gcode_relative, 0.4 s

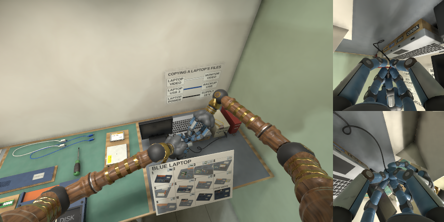R 623 -147 180, -45 52 -73, -33 66 68, 5, tips 0 -12 177, 13 0 177, 2 13 177, -12 -1 177. L 595 -116 148, 53 -57 -63, 21 81 -55, 15, tips 0 17 179, 18 0 180, 0 -18 180, -18 0 180. Base. Camera 117 -1 952, 68 0 -73, 0 -100 0

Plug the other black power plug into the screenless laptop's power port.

T1 G91 G1 X0.0 Y0.0 Z0.0 A0.0 B0.0 C0.0 S0.0
T1 M100 (index) 1.0 0.0 0.0
T1 M100 (middle) 0.0 1.0 1.0
T2 G91 G1 X2.5 Y-2.6 Z3.2 A0.0 B0.0 C0.0 S0.0
T2 M100 (thumb) 0.0 -3.5 -0.2
T2 M100 (index) -3.9 0.0 -1.2
T2 M100 (middle) 0.6 3.8 -1.2
T2 M100 (ring) 3.9 0.3 -1.2
